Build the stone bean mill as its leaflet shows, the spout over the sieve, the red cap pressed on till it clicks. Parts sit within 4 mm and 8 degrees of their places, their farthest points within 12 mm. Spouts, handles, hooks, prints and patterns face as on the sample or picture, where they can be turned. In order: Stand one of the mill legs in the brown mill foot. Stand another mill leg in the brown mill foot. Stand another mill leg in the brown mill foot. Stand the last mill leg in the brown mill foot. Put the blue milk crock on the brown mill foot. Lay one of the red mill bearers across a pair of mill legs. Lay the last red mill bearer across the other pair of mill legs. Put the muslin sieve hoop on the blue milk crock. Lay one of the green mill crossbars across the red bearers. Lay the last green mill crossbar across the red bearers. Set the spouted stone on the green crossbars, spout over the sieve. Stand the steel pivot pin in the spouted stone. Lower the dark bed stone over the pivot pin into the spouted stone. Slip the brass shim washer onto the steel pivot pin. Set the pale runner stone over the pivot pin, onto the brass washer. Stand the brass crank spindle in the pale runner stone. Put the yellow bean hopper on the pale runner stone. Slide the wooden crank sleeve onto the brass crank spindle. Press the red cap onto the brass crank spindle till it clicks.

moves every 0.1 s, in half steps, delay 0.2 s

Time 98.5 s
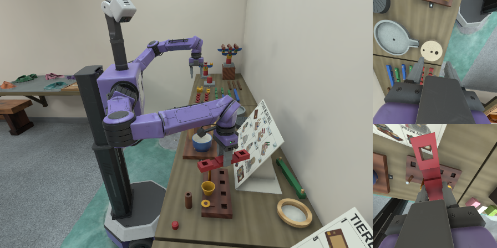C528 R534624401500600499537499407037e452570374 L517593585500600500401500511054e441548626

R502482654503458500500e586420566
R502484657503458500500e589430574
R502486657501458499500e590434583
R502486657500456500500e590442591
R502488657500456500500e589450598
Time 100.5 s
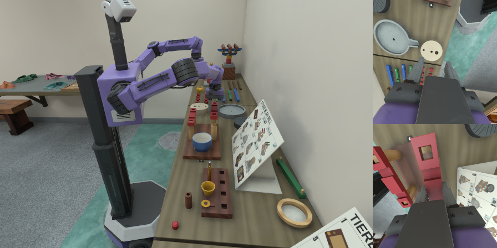C528 R539624511500600499599500486037e497548439 L517593586500600500401500510054e441548626

hold
hold
R497504500
R497502500
hold
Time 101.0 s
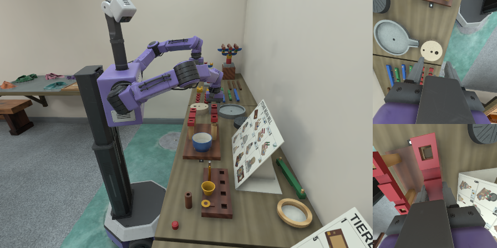C528 R539628513500600500599500489037e498550442 L517593585500600500401500511054e441548626

hold
R497508497
R496516496
R496522496
R497526497
R497526497
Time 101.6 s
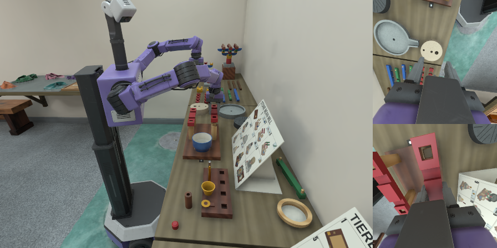C528 R539629513500600500599500489037e498551442 L517593585500600500401500511054e441548626

R497528500500498500500
R499532499
R499536499
R500540497e510538509
R501540496e510538509
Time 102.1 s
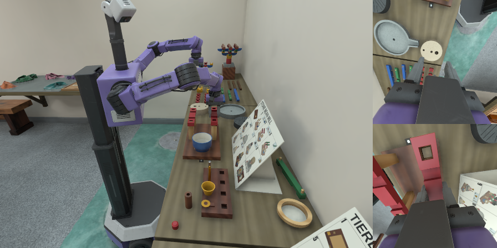C528 R539634513500600500599500489037e499552442 L517593585500600500401500511054e441548626

R501538496
R503540497
R503542497
R503538497
R500524497
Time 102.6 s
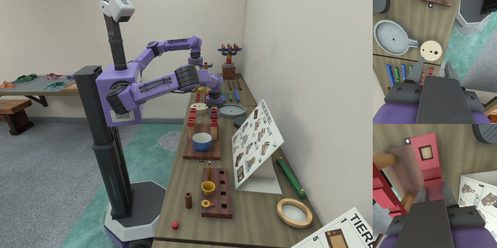C528 R539636513501600500599499489037e500555442 L516593585501600500401501510054e441548626

R497508500
R497504500
hold
hold
hold
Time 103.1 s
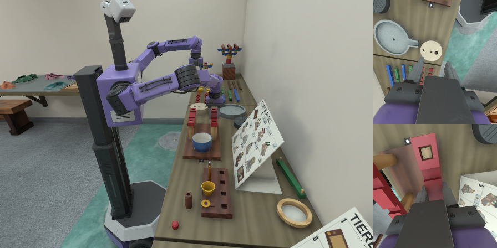C528 R539636513501600500599499489037e499554442 L517593585500600500401500511054e441549626

hold
hold
R496504499499500501517
hold
hold
R497502500
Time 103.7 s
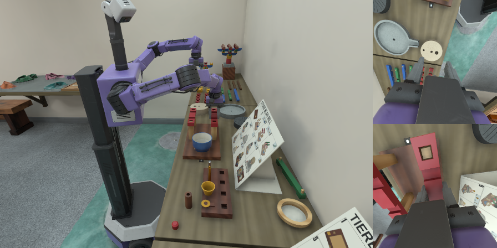C528 R539636513500600500599500489039e499554442 L517593585500600500401500511054e441548626

R497500500
R497492500
R497480500
R497456500
R497430500
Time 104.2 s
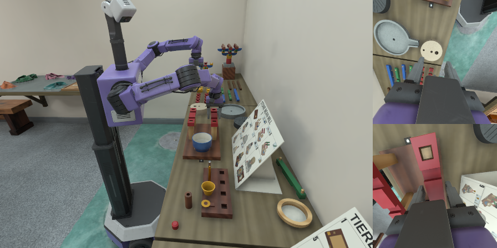C528 R539636513499600500599500489054e499554442 L517593585500600500401500510054e441548626

R496402499e489470501
R496382499e486464501
R496380499e485464505
R497388500e486470509
R497412500
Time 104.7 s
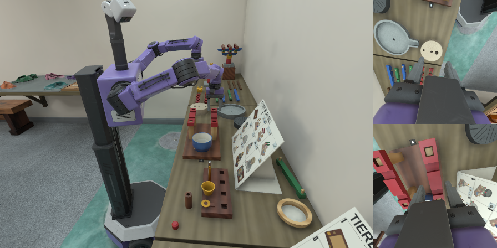C528 R539620513500600500599500489054e497548441 L517593585500600500401500510054e441548626

R497434500
R496460499
R496476499
hold
R497496500
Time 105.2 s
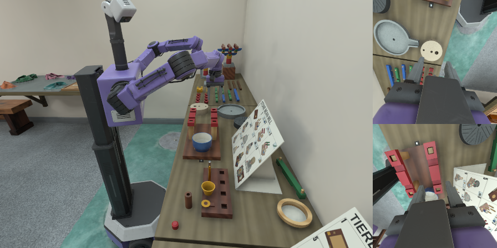C528 R539605513500600500599500489054e494541441 L517593586500600500401500510054e441548626

hold
hold
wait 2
B501500496
B502500489
B504500479
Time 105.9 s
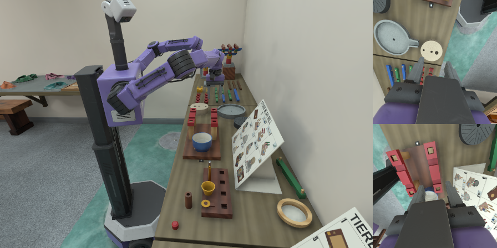C528 R539604513500600500599500489054e494541441 L517593585500600500401500511054e441548626

R498502496 B506500471
L498502496 B509500462
B511500455
B512499447
R497502497 L499500499 B513499440
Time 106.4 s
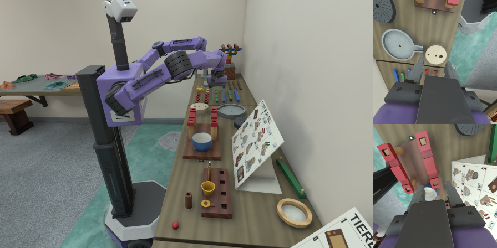C528 R542604504500600500598500482054e491541435 L525593577500600500402500518054e452548623

L497500497 B514499433
R496500496 B516499428
B517499423
R497500497 B518498419
R497502497 L499502499500502500500 B519498415
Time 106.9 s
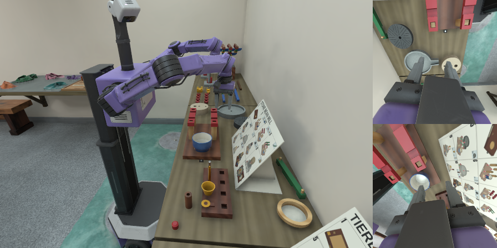C528 R546604475500600500592500462054e482540418 L545593550500600500408500538054e483548610

B520498413
B520498412
B519498411
B520498409
B520498409
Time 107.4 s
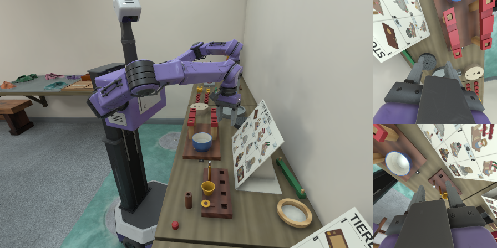C528 R541604434499600500577500437054e463540398 L563593506500600500423500564054e521548582

B520498411
B519498413
R496500502 B519498416
B518498420
B517498424
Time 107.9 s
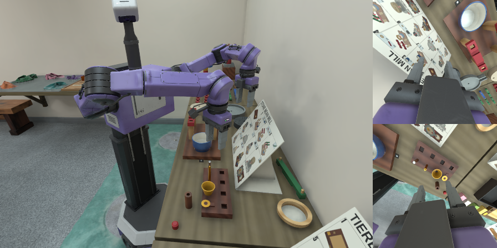C528 R524604395499600500554501416054e439540385 L566593457500600500447500585054e550548542

B516498430
L497500506 B514498436
B513498443
R499500504 B511498449
B510498457
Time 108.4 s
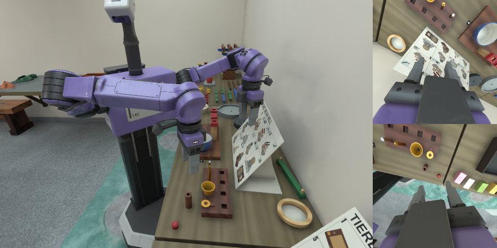C528 R501604368500600500531501405054e416540380 L558593417500600500470500595054e564548503

L499500504 B507498465
R499500504 L499500504500498500500 B506498473
B504499481
R500500506 L500500506 B502499489
L500500506 B500499498
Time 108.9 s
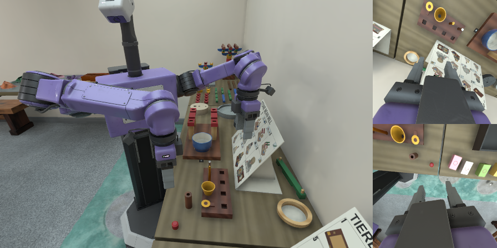C528 R485604356500600500517501401054e403540380 L549593397500600500484500599054e567548481

B499499506
B500499515
B500499524
R500502503 L500502503 B500499532
L500502503 B500499541
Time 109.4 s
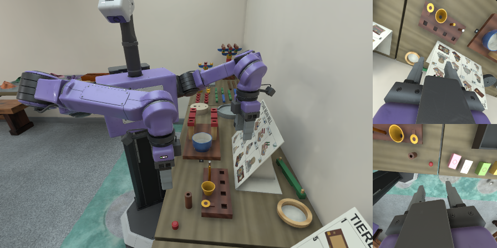C528 R486604356500600500517500401054e404540380 L549593397500600500483500599054e567548481

B500499548
L499500507 B500499556
R499500504 B500499563
L499500507 B501499568
B501499574
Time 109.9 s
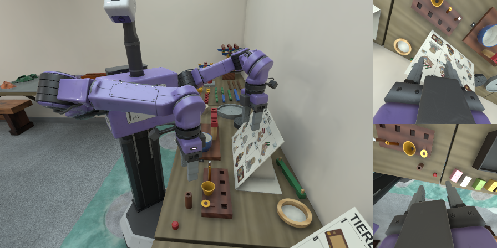C528 R504604364500600500531501405054e419540376 L561593414500600500469500595054e566548500

B501499579
B500499583
R499500504499498499500 B501499586
B501499588
B501499590
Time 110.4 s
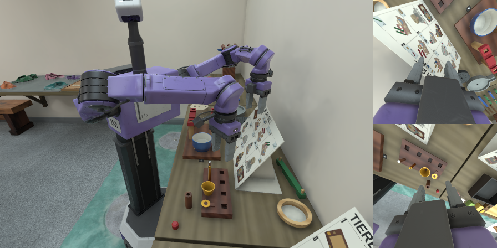C528 R532604385499600500554501416054e447540375 L574593448500600500446500584054e558548533

R496502502 B501499592
B501499592
B501499591
B501499590
L496500502 B502499587
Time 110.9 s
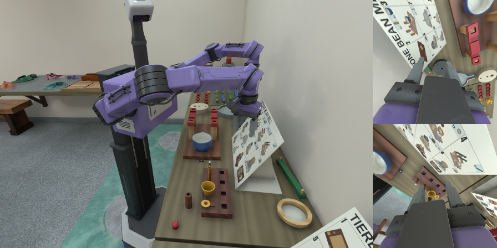C528 R558604419500600500578500437054e480540383 L578593492500600500422500563054e536548567

B502499584
B502498581
B501498576
B501498571
B500498567
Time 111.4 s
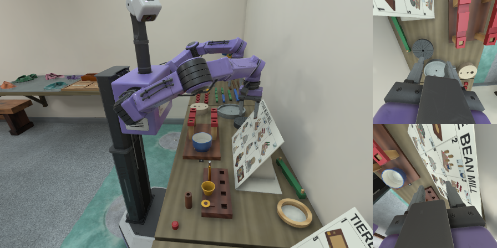C528 R571604457500600500593500463054e507540400 L570593533500600500407500538054e507549593

B500498559
B501498551
R498502496 L498500496 B501498543
R500502494 B502498535
R498502496500502500500 B501498529
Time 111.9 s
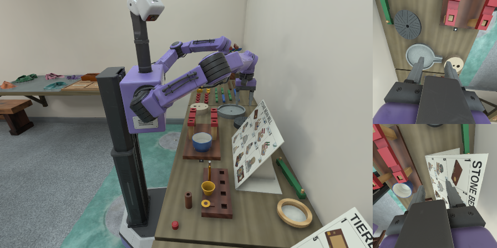C528 R573604488500600500599500484054e523540418 L555593561500600500401500516054e481549605

B501498521
B500498513
R496500496 L497500497
hold
hold
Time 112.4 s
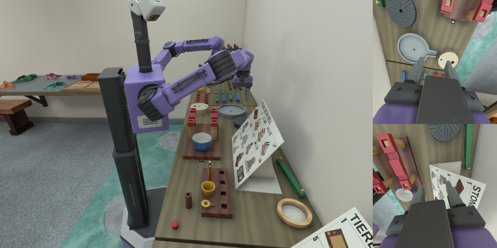C528 R572604500500600500600500493054e529540426 L548593571500600500400500507054e471548609

hold
hold
hold
hold
hold
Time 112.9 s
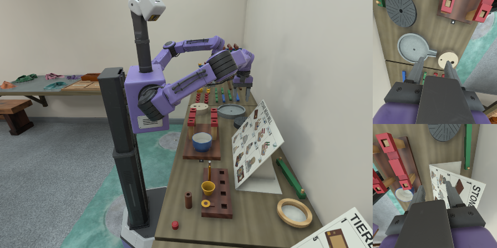C528 R573604499500600500600500493054e529540425 L548593571500600500400500507054e471548609

R498494493 B500500500
R498484487500502500500
R498466469500504500500
R500454449500506500477
R505444419500510500500
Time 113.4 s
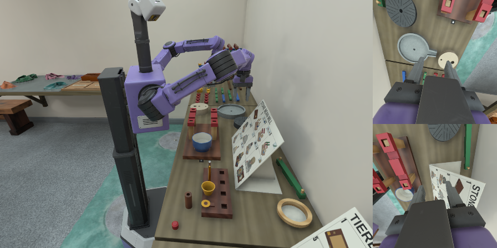C528 R573603499500600500600500492054e529540425 L548593571500600500400500507054e471548609

R507444393500514500500e483488429
R510448372500516500500e481492416
R511456362500518500500e477500409
R512462355500518500500e474504409
R512468355499520501500e471508415
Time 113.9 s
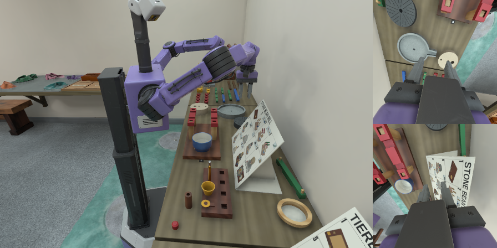C528 R574594484500600500599500486031e525536413 L548593571500600500400500507054e471548609

R512474352499520501500e471514418
R512480352499520501500e472518424
R511486349499518501500e470522428
R513490348499520499500e469526432
R511494349499520499500e471530436
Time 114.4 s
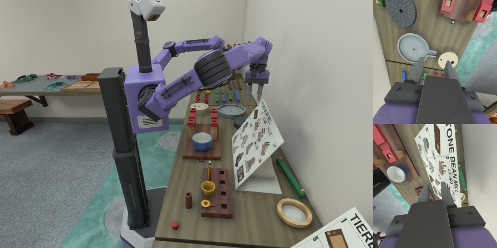C528 R577587457500600500596500474031e517536393 L548593571500600500400500507054e471548609

R511500349499520499500
R511504349499520501500
R511512349499518501500
R511518349499520501500
R513524351497520500500e484542464
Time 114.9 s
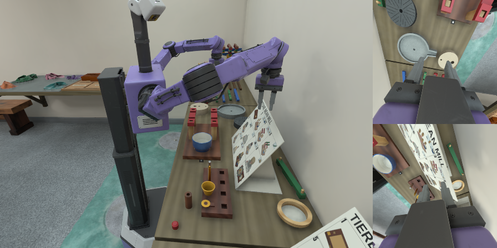C528 R580586429501600501592500462031e509542378 L548593571500600500400500507054e471548609

R512534352497520500500
R510544356497518500500
R509558364500518500500
R508572371500516500500
R508592386500514500500
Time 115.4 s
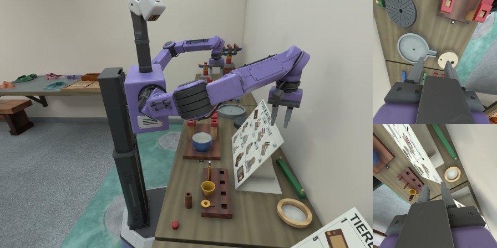C528 R583591401500600500587500450031e503550369 L548593571500600500400500507054e471548609

R505608405499512499500
R503626430497510500500
R500636455
R497644476e517538502
R497646489
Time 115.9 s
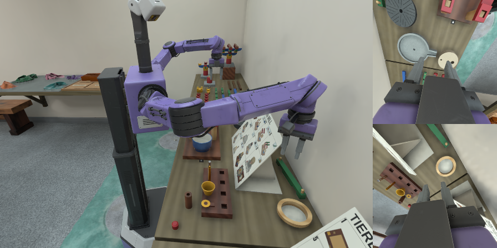C528 R585608380500600501582501442031e499559364 L548593571500600500400500507054e471548609

R496648496
R496648499
R496636502
R496620502
R496592502
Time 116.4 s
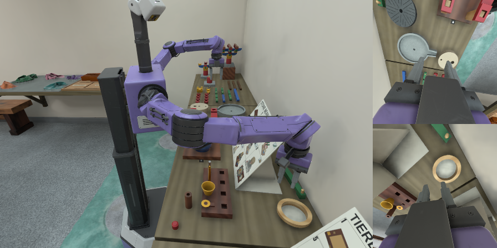C528 R585635376499600500581501441031e501567363 L548593571500600500400500507054e471548609

R496566502
R495542503
R496524502
hold
hold
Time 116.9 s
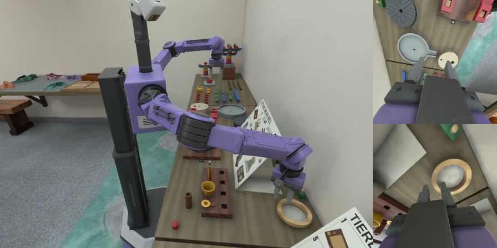C528 R585653376499600500581500441031e504569365 L548593571500600500400500507054e471548609

hold
hold
hold
hold
R493498502
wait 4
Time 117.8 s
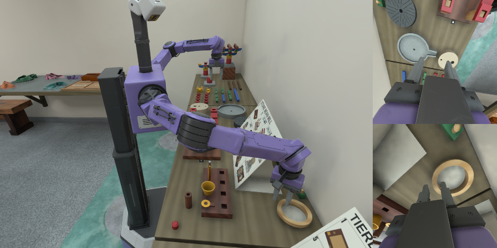C528 R585655376500600500581500441031e505569365 L548593571500600500400500507054e471548609

R494506500
R494514500
R493526499
R494536497501502499500
R494536497
R496532499
R494522500
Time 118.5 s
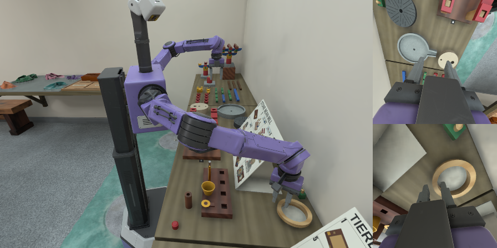C528 R585658376500600500581500441031e505570365 L548593571500600500400500507054e471548609

R496514502
hold
hold
hold
R494500500500500500469
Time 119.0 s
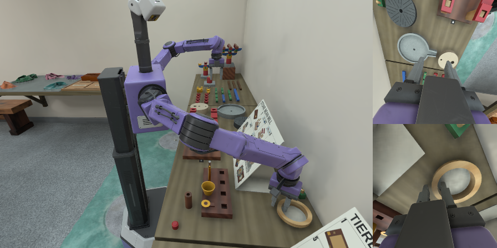C528 R585662376500600500581500441031e506571366 L548593571500600500400500507054e471548609

hold
hold
hold
R497496500
R497488500
R497476500
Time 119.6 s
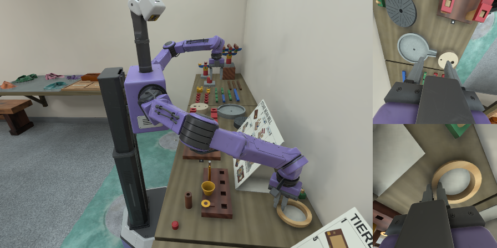C528 R584663376500600501581500441014e506571366 L548593571500600500400500507054e471548609

R494460500
R494448500
R494440500e501492501
R494436500e501492501
R494434500
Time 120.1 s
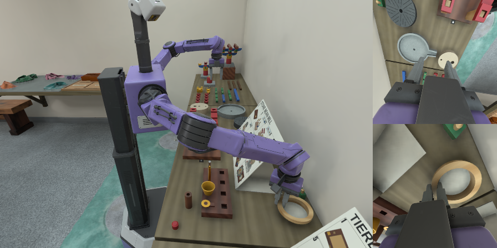C528 R585657376500600501581500441014e505570365 L548593571500600500400500507054e471548609

R494434500
R497432500
R496434499
R494434500
R494434500
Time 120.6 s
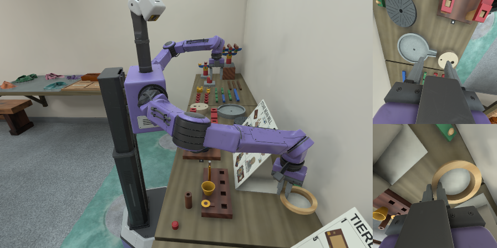C528 R585644376500600501580500441014e501569363 L548593571500600500400500507054e471548609

R494434500
R494434500
R494436500
R494436500
R494436500
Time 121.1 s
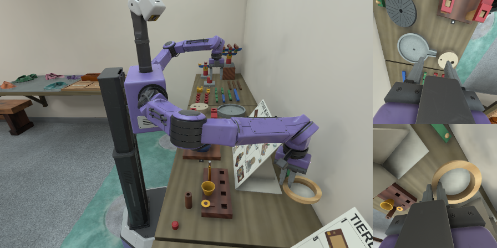C528 R585632376500600501581500441014e499566362 L548593571500600500400500507054e471548609

R494434500
R494434500
R494434500
R496434502e521478516
R495432503
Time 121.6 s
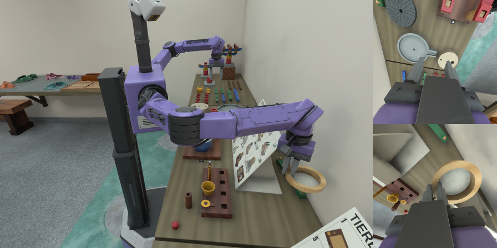C528 R584620376500600501580500441014e498564362 L548593571500600500400500507054e471548609

R489424509499502501500
R483414519499504501500
R470402540500512500500
R455400565500518500500
R440414591500524500500
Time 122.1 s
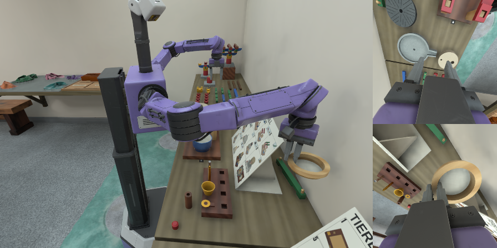C528 R584606377500600500580500440014e498561363 L548593571500600500400500507054e471548609

R427434612500530500500
R418462625499534501500e495474506
R415484631500536503500e499476507
R413502634501538501500e505478510
R414514635501538501500
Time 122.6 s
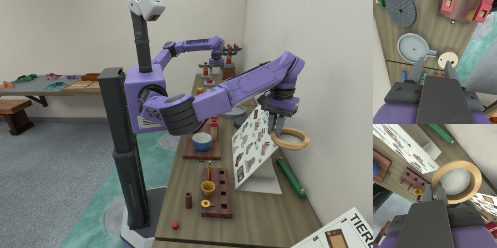C528 R573591396501600500568499427014e495556362 L548593571500600500400500507054e471548609

R413524634501538501500
R413530634501536501500
R414538632501536501500
R414542632501536501500e533450538
R415548631501536501500
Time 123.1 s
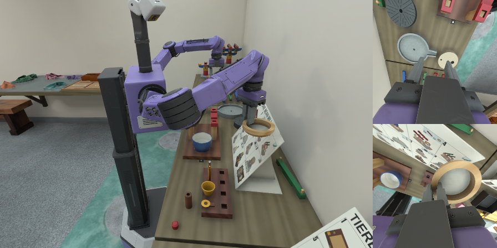C528 R558594421501600499549499413014e494552363 L548593571500600500400500507054e471548609

R417554629503536500500
R419558629503536500500
R419562626503536500500e557438580
R421564628503534500500e563440591
R421568625503534500500
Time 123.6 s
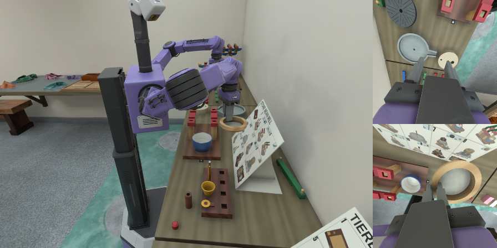C528 R543603445501600499527499404014e499542370 L548593571500600500400500507054e471548609

R422572623504534501500
R423578622504532501500e570456632
R424584618504532501500e569468642
R428590613503530500500e566482648
R439592595503526500500
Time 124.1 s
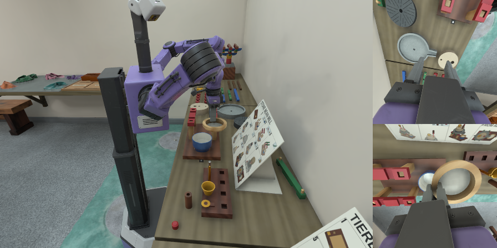C528 R530616468501600499505499400014e509530389 L548593571500600500400500507054e471548609

R450592576503520500500
R465580552
R478566531
R487544515
R495528506501502501500
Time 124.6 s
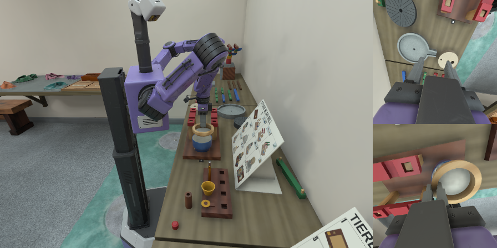C528 R520632484501600499490499401014e518527415 L548593571500600500400500507054e471548609

hold
R497508500
hold
hold
hold
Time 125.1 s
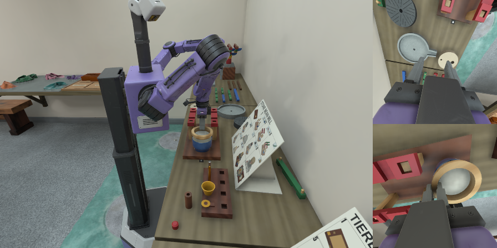C528 R520637485500600500489500401014e520528419 L548593571500600500400500507054e471548609

hold
hold
R499502501
hold
hold
R497502500
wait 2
R497510500501500499500e514516499
R496518499e517518505
R496526499e519520509
R496530499500500497500e518520513
R497530500e518522513
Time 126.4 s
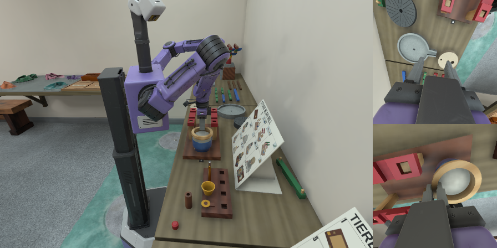C528 R520638485500600500489500401014e521529420 L548593571500600500400500507054e471548609

R497528500e516520512
R497522500e516518509
R497516500e513516506
R499510499e511514502
Re508512500
